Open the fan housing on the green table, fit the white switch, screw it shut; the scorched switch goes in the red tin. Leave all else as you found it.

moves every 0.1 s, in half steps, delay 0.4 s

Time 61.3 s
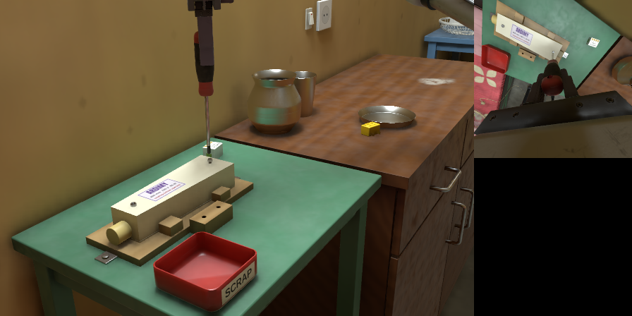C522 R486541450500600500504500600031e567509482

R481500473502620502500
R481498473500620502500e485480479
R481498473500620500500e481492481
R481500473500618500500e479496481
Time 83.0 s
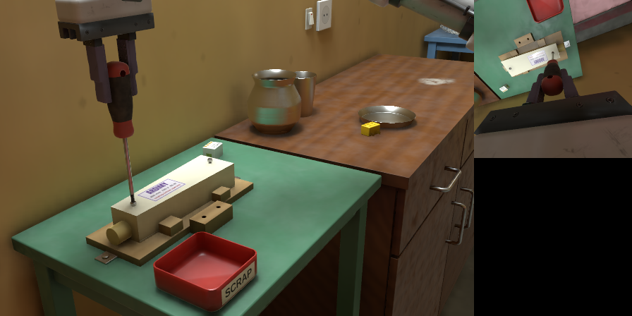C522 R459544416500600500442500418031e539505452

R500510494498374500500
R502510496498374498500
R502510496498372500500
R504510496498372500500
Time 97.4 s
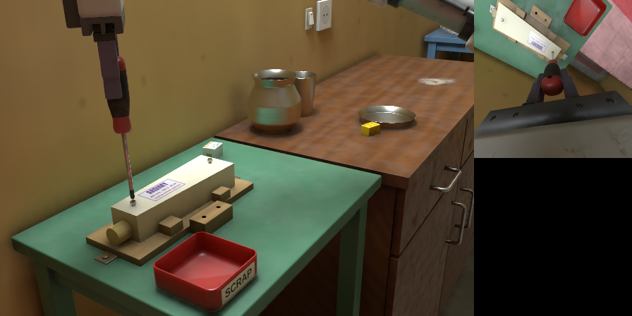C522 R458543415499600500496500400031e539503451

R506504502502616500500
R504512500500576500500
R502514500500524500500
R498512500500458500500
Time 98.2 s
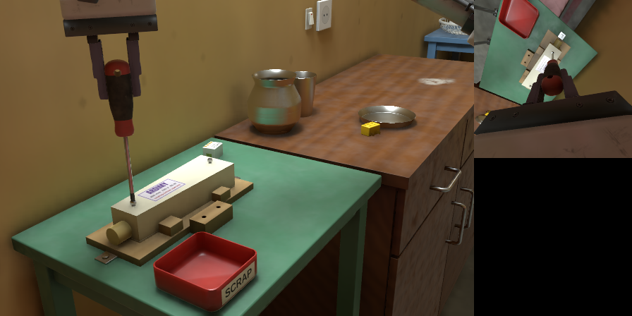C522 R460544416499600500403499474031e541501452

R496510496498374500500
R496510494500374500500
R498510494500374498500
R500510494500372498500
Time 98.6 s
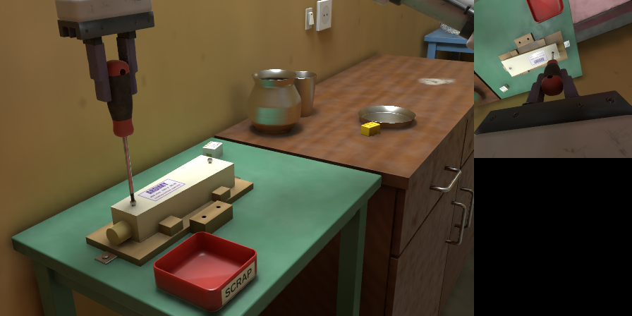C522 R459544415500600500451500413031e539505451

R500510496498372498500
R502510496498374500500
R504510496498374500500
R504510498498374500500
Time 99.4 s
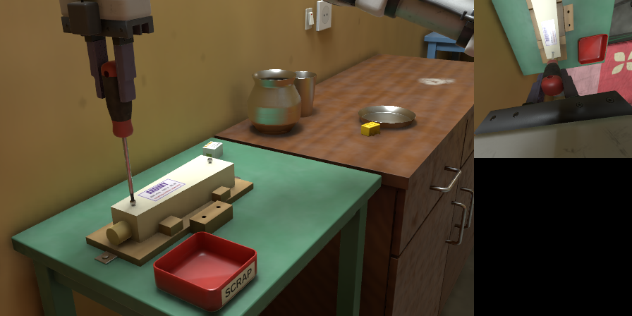C522 R459544413499600500590501457031e537510452

R504508504498374498500
R504508506498374498500
R504508506500374498500
R502508506500372498500
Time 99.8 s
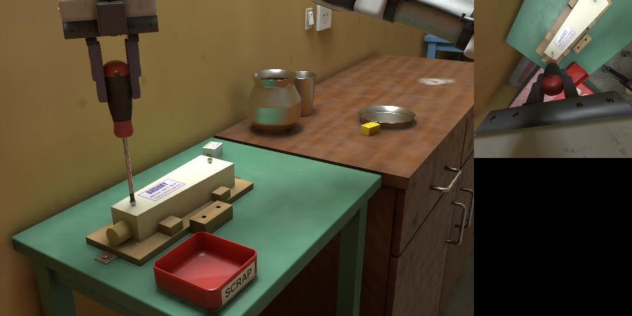C522 R460544413500600501591500541031e537512453

R500508506500380498500
R500508504500422498500
R500508502500466500500
hold
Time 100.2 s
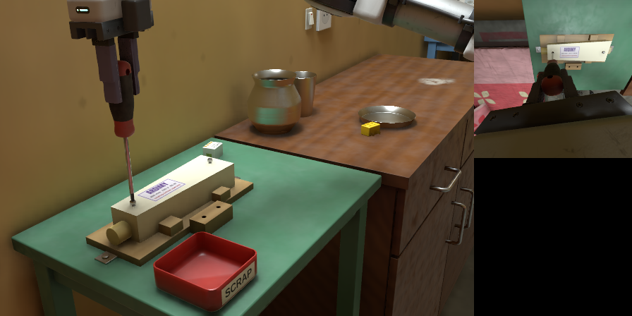C522 R461544414500600500528500596031e537514454

hold
R498502500
R498494500
R500486500
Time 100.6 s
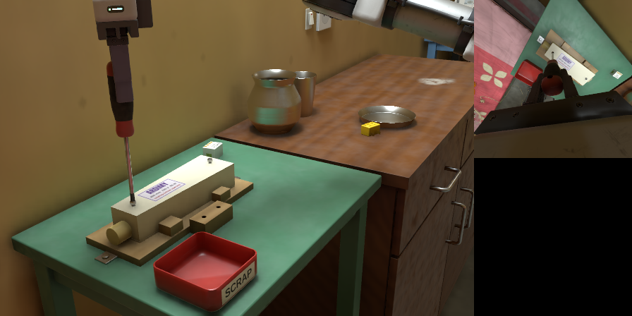C522 R462544415499600500473500596031e537515455

R502480500
R500484500500500500500
hold
hold
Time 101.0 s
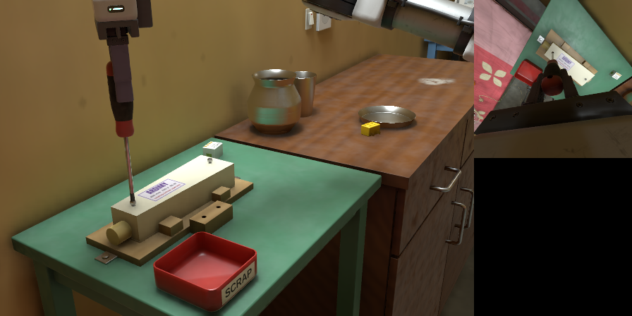C522 R461544415500600500472500596031e537515455

hold
R524492507502496496500
R551486515506492492500
R583490522511488487500e544470544
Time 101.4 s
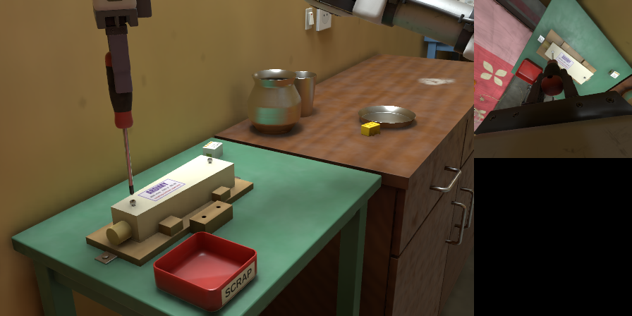C522 R461541415500600500472500596031e537513454

R605504528513484483500e551468553
R618512532515482479500
R620514534515480479500
R620512534515480479500e559476549
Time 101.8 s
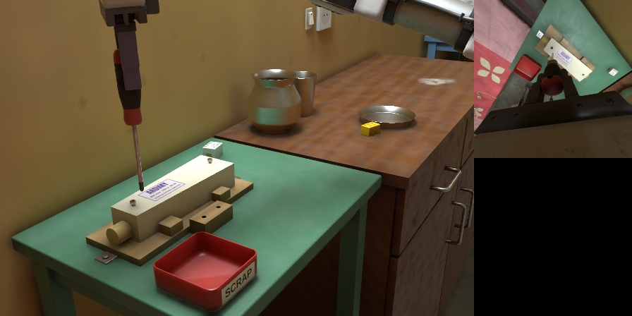C522 R468539417503600503468498595031e541511459

R620512534515480479500e568460542
R620512534515482479500e570454534
R618512532515482479500e569460530
R618512532515482479500e571460526
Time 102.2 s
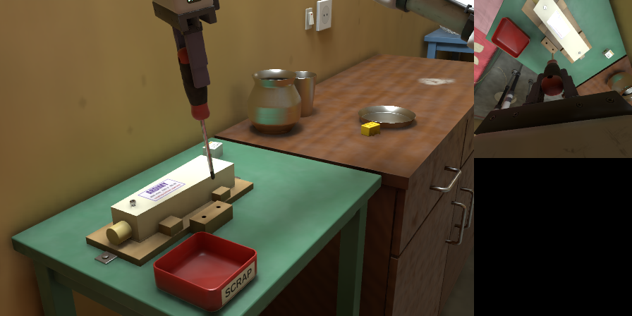C522 R488541422513598513457494590031e549508467

R616512532515482479500e569462522
R603524529513482481500e557480521
R583538524511486485500
R549552515507492490500
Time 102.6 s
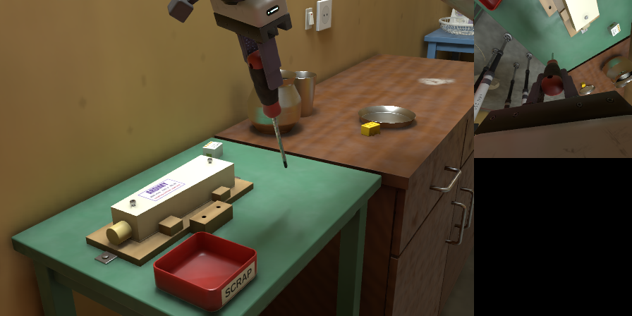C522 R515544430525593528443491582031e567498476

R522560505
R504564500
R498562498
R487548489498500502500
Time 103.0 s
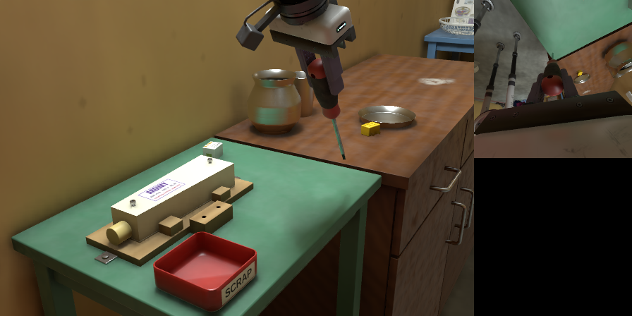C522 R533549435531587538434491575031e575496480

R475536479
R467530472496498504500
R463536472492498508500
R463542474487500509500
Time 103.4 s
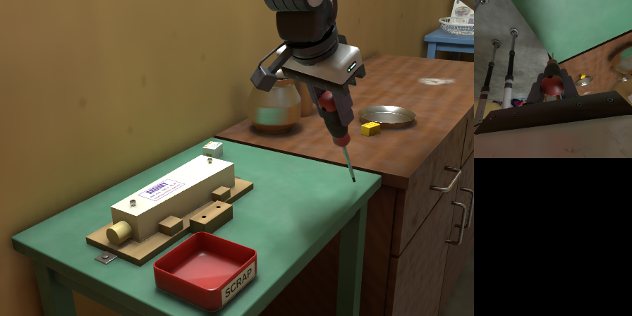C522 R535563435532586539433491574031e572503482

R467542476488500507500
R469544478490500505500
R471546480490500507500e484514495
R475546485490500505500e488510495
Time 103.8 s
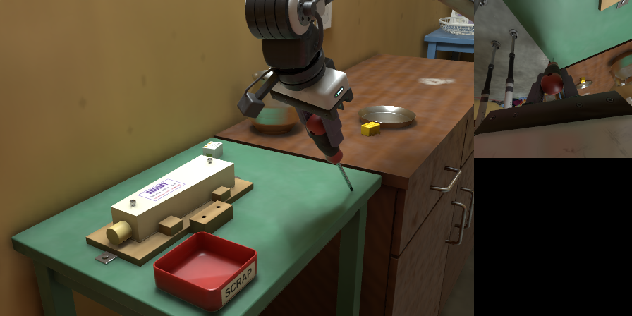C522 R530568431532586540432491573032e565505479

R477546485490500503500e484516495
R477550485
R481550489492500502500
R483548489494500500500
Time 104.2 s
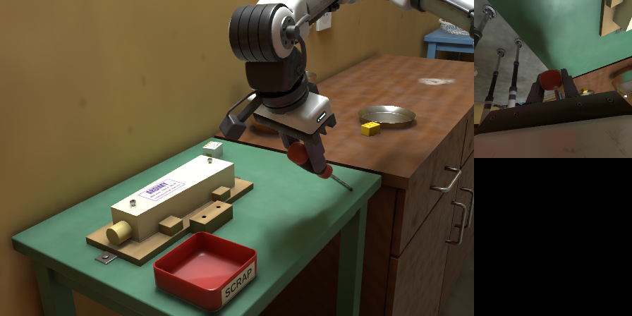C522 R524576427530589536433493574032e559510477

R486550491492500500500
R488546493
R490542493492500500500
R494530496
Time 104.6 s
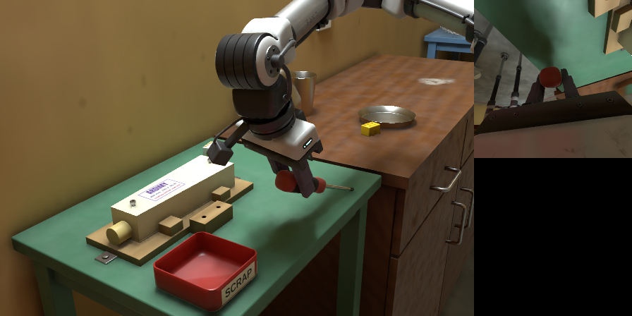C522 R519586424530590532432496574032e554516475

R496520498494500504516
R498510500
hold
hold
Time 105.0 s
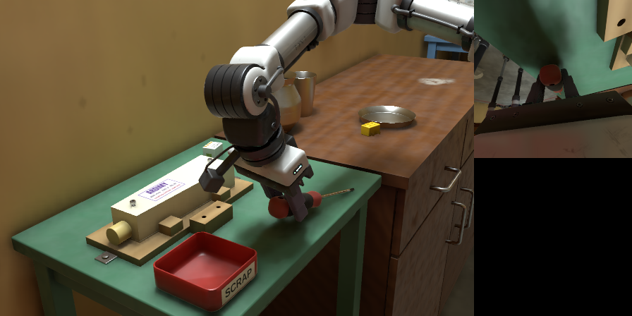C522 R517594423533589531433499574032e551520474

hold
hold
hold
hold
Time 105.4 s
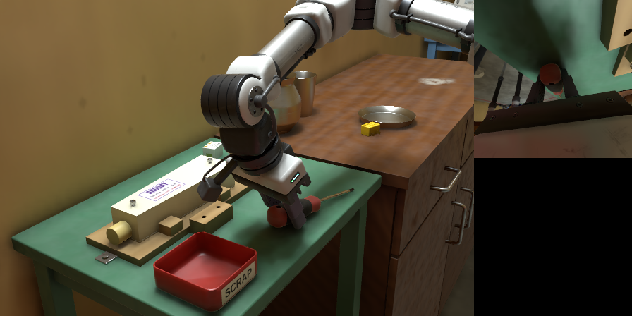C522 R517596422533590530433500574035e551522474

R500488500
R500474500
R500466500
R500468500
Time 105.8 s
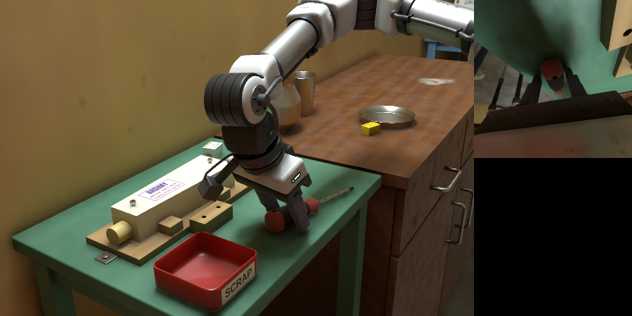C522 R517597422531591528433500574048e552522475

R500468500
R500466500502500500473
R494456506502504500500
R487448513500512502500
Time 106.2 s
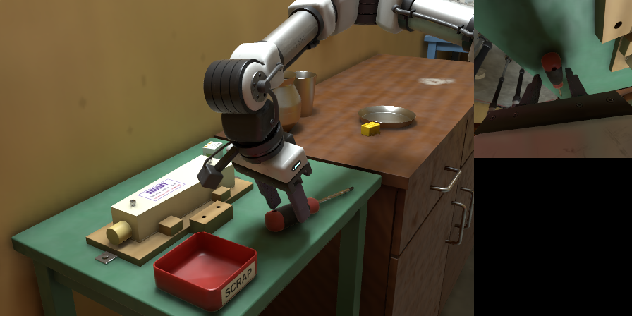C522 R517592422531591528433500574048e552520475

R470458528501546512500
R456478542505582524500
R443494553507602528500e537484522
R437500559504606530500e539486522
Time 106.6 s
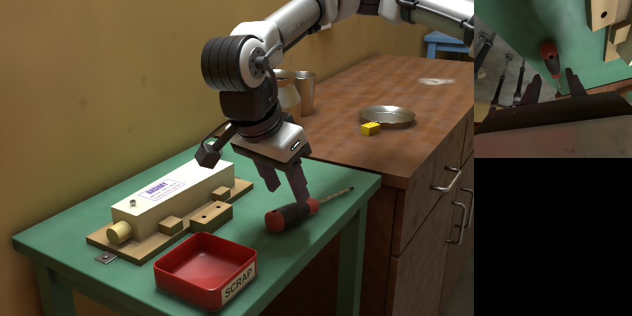C522 R516584423531591528434499575048e554516475

R433502561504606530500
R433502563504606530500
R432504565504606530500
R432502565506604530500e525504517
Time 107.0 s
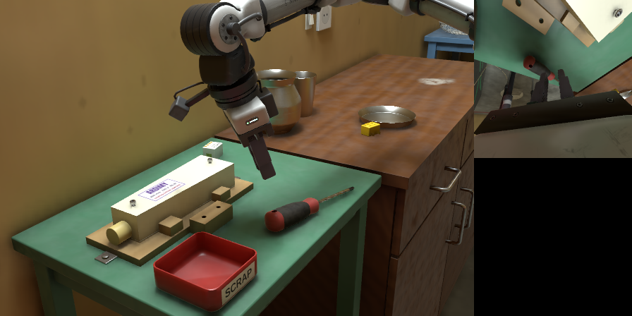C522 R505579433527596511494490599021e561511479

R441500555505590526500e517518517
R454500542503570520500e511516513
R473502525501540512500
hold
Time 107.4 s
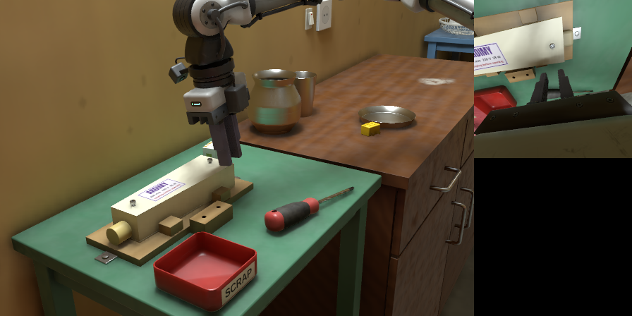C522 R493580445512599500558493581021e566511482

hold
hold
hold
R502508498
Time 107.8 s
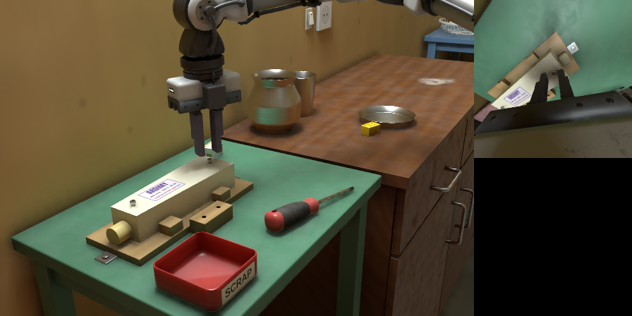C522 R485580452500600500586500550021e569513485

R504516496
R504518496502500500500
R502514498
R500508500
hold
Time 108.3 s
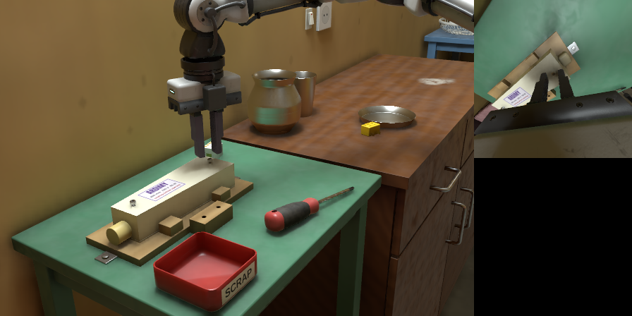C522 R485581452500600500586500551021e569513485

R500502500
R500500500500500500496
hold
hold
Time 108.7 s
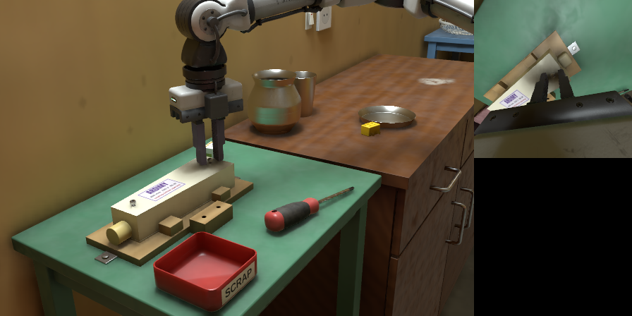C522 R486583452500600501586500551021e569514485

R500500500
R500500500500500500496
hold
R500500500500500500497
hold
R500500500500500500497
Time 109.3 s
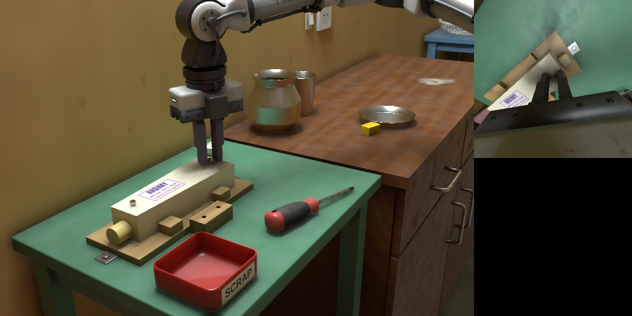C522 R486583452500600501586500551013e569515485

hold
hold
hold
hold
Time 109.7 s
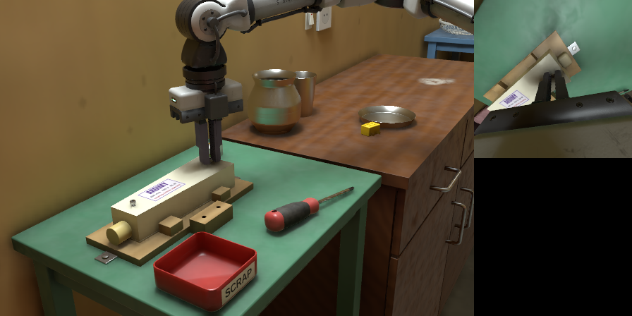C522 R486583452500600501586500551010e569515485

hold
R500496500
R500492500
R500492500
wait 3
R500488500
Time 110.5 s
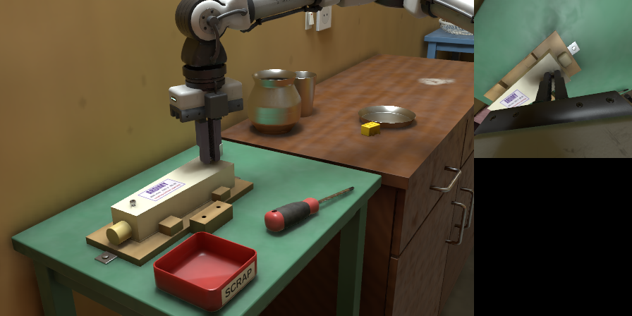C522 R486583452500600501586500551008e569514485

R500476500
R500468500
R500470496500502500500
R503480474500510500500
R509492446500520500500
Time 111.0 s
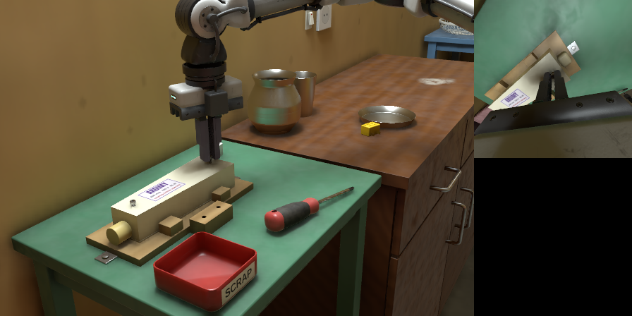C522 R486582452500600501586500551008e569514485

R517500415500530500500e478508491
R517504401500536500500e473512489
R517516409500534500500
R514528431500526500500
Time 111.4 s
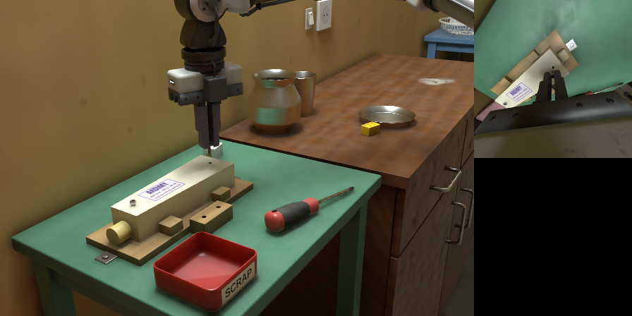C522 R486576450500600501588500548008e569511484

R508536462498514500500
R501534486
R500522500
R500508500500500500500
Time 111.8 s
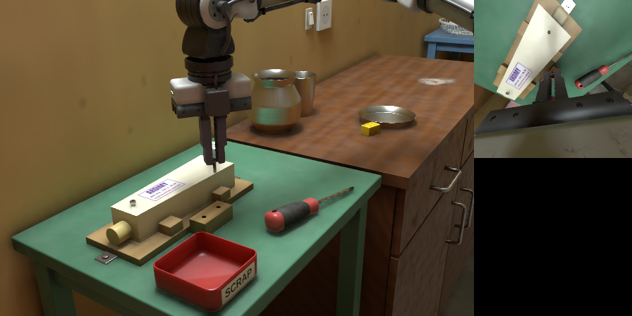C522 R489577432500600501596500528008e564511481

hold
hold
R500504500
R500508500
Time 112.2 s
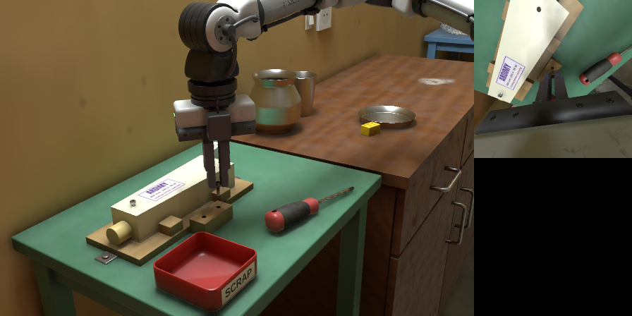C522 R490583427500600500598500521008e562513481

R498512498
R498512498
R498512500
R500512500
R500512500
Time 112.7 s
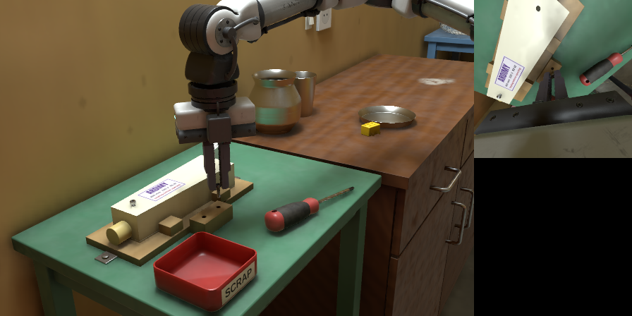C522 R490584427500600500598500521008e561514481

R500512500
R500512500
R500512498
R500512498
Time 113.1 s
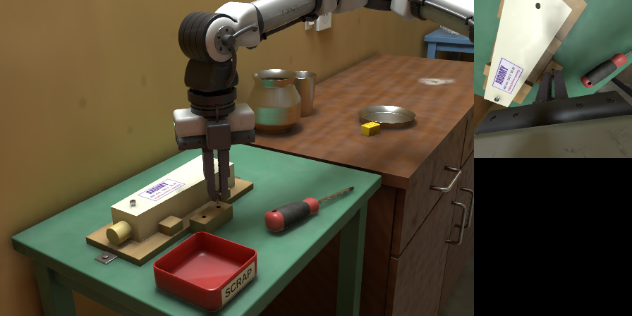C522 R489586427500600500598500521008e561515481

R500512500
R500512502
R500512500
R500512500
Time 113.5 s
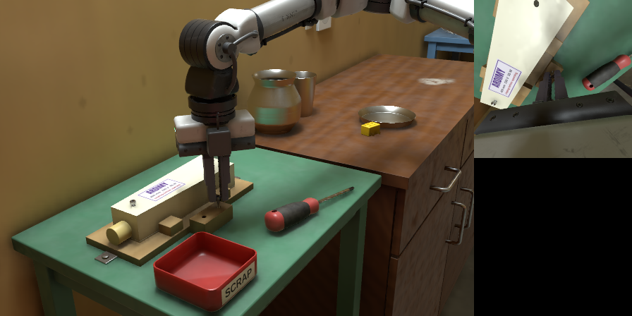C522 R489589427500600500598500521008e561516481

R500510500
R500506500
R500500500
hold
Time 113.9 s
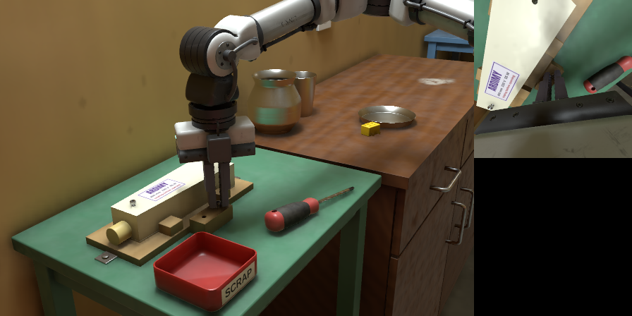C522 R489591427500600500598500521008e560517481

hold
hold
hold
hold
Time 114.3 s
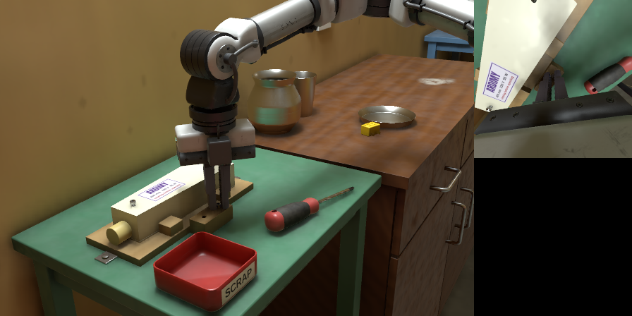C522 R489592427500600500598500521008e560518481

R500500500500500500512
hold
hold
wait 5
R500494500
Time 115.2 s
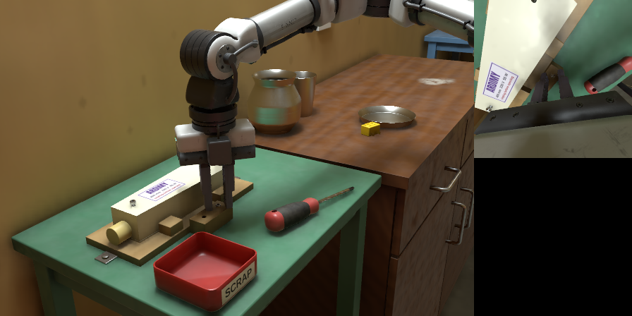C522 R489592427500600500598500521020e560518481

R500488500
R500480500
R498472500
R492456498
R482446493500504500500
R451458479500520500500
R418476466500536500500
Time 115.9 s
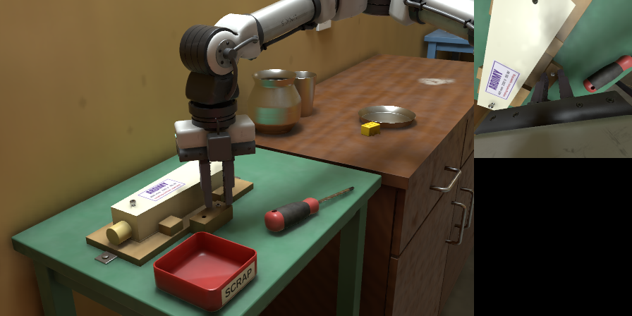C522 R490590427500600500598500521020e560517481

R396494456500544500500
R396498456500544500500
R410500461500538500500
R429502470502528500500
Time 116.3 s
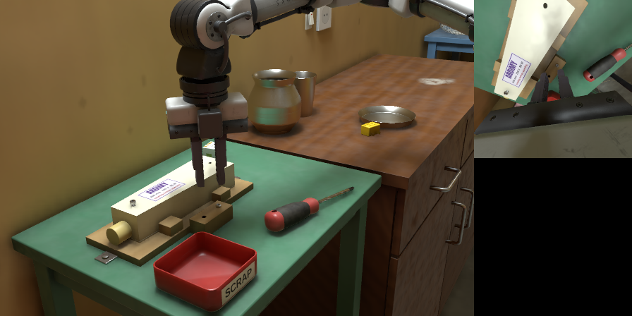C522 R485581425500600500599500516020e558513478

R459502484502516502500
hold
hold
hold
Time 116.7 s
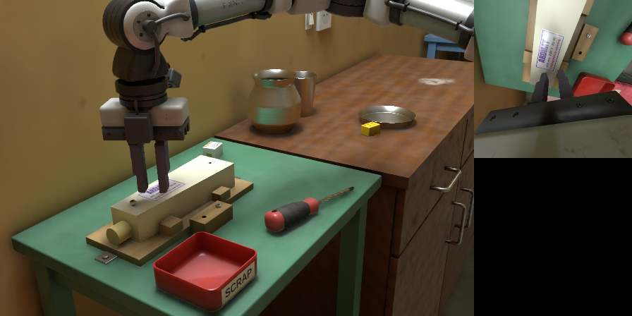C522 R465580417501600500599499487020e542515463

R500510502
R498518502
R500520502
R500514500
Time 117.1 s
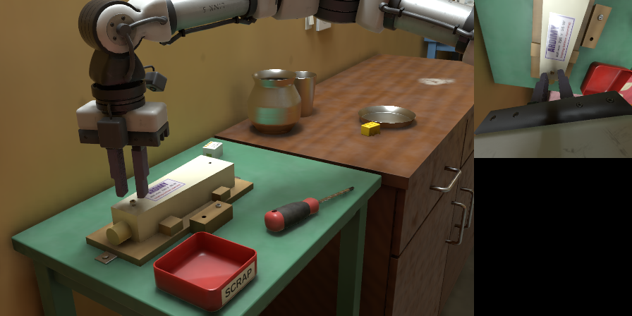C522 R460580415500600500598500480020e539516458

R500508500
hold
hold
R500500500500500500496
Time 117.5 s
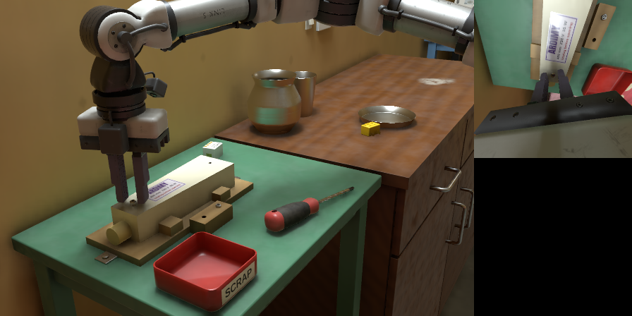C522 R460583415500600500598500480020e539518459

hold
hold
hold
R500500500500500500496
hold
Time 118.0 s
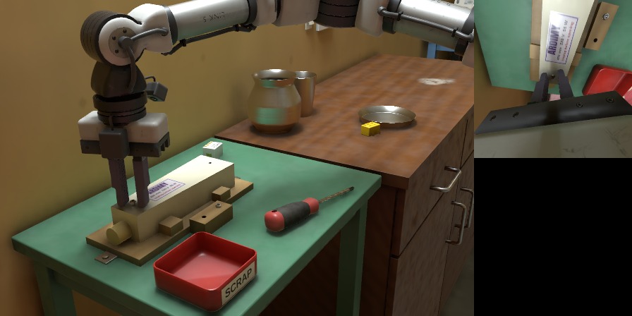C522 R460584415500600500598500480020e538518459

R500500500500500500497
hold
R500500500500500500497
hold
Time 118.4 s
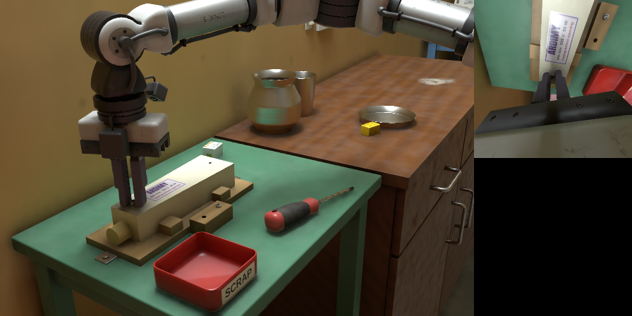C522 R460584415500600500598500480012e538518459

hold
hold
R500496500
R500490500
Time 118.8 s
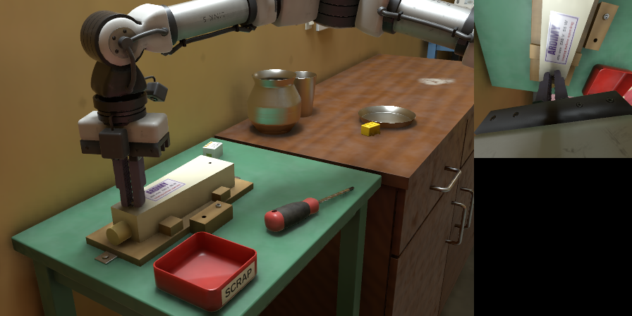C522 R460584415500600500598500480008e538518459

hold
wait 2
R500490500
R500478500
R500468500
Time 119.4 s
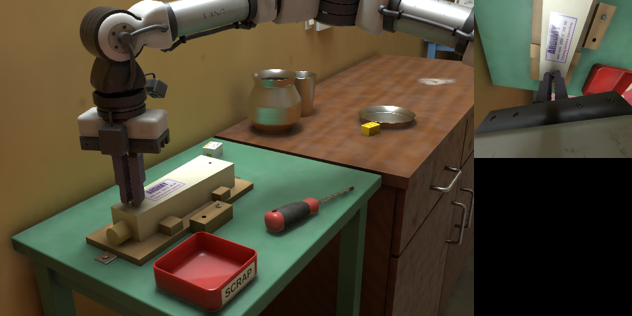C522 R460582415500600500598500480008e539518459

R504470502
R526482507
R555492513
R585498519
R599502521
